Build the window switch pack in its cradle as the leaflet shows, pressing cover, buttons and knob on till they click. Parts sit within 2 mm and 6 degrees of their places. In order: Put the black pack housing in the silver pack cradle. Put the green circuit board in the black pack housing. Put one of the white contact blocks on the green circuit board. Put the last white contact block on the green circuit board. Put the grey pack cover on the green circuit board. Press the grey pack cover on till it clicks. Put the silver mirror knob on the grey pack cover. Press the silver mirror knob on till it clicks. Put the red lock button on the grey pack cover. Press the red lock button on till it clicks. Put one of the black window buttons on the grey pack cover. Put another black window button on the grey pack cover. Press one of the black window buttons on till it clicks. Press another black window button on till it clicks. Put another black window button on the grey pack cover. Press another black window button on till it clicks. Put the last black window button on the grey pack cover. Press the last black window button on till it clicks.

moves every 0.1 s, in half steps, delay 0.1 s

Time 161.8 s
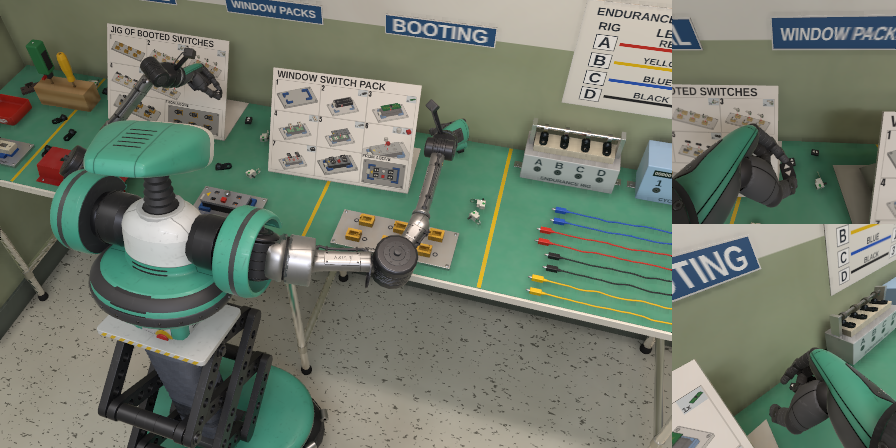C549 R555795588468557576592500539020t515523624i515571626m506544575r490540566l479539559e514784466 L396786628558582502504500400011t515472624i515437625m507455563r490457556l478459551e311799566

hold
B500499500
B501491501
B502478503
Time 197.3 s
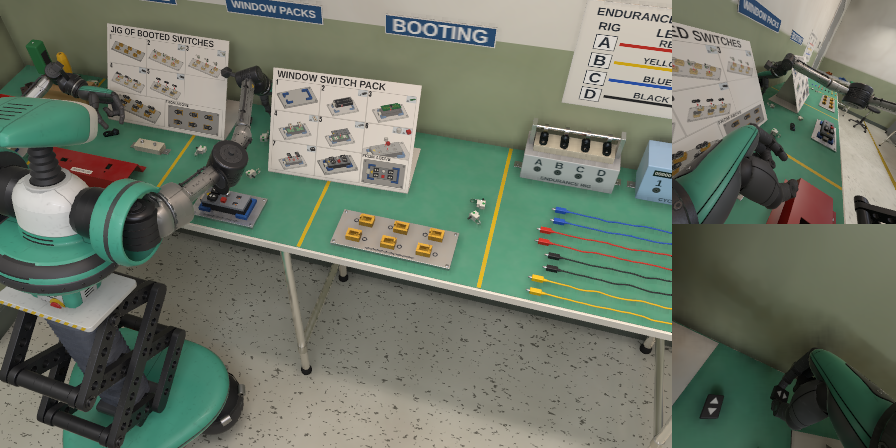C549 R432822654500600500550500587007t515530624i516560625m507544571r490540563l479539556e415783548 L319801616534557425409500459017t515476624i515431625m506457574r490460566l479461560e229801583

R466426457i502486495m500500497l500500498
R457440441500502500500m500500497r500500497l500500498
R446456431499504502500
R442476426499512502500m500500497r500501497l500501498
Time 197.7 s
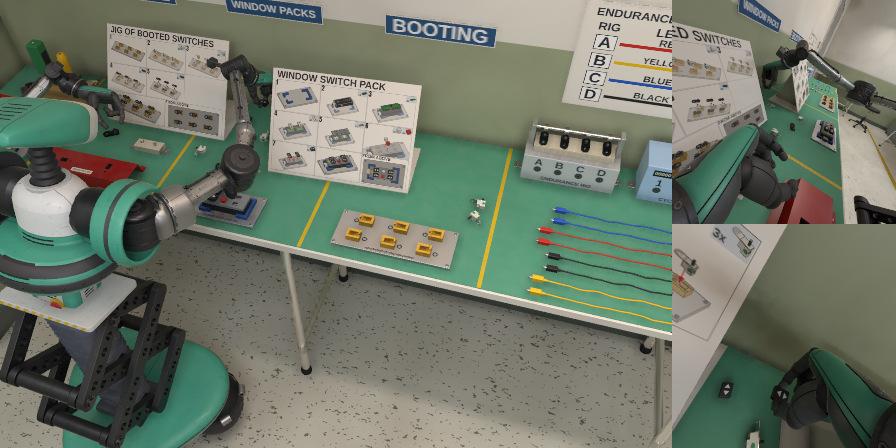C549 R423809643501600501551499586007t515530624i516560625m507544568r490540559l479540554e424783540 L319801616534557425409500459017t515476624i515431625m506457574r490460566l479461560e228801583

R440486425497520501500
R444498430497522501500t502514496m500500497l500501498e519506476
R450502437497520501500m500500497r499501499e514502482
R460506447496518503500
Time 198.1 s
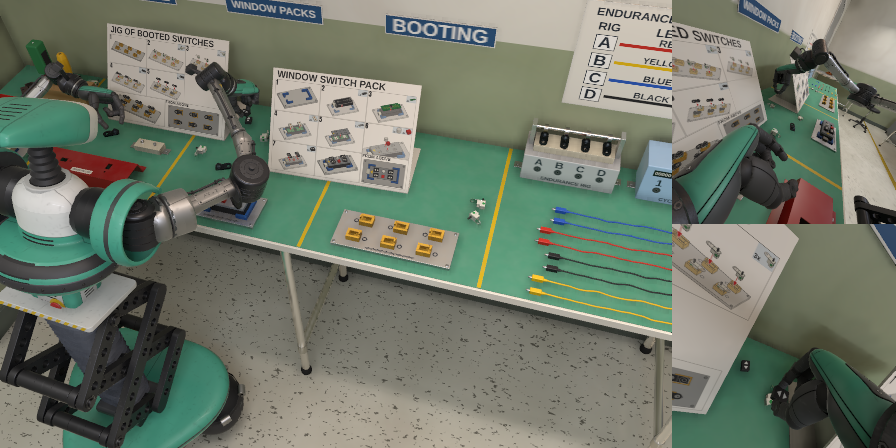C549 R412808629501600501562498578007t515530624i516560625m507544564r490541557l479541551e429784534 L319801616534557425409500459017t515476624i515431625m506457574r490460566l479461560e229801583

R467506460496514503500
R481504476m500501499r500501499l500501499
hold
hold
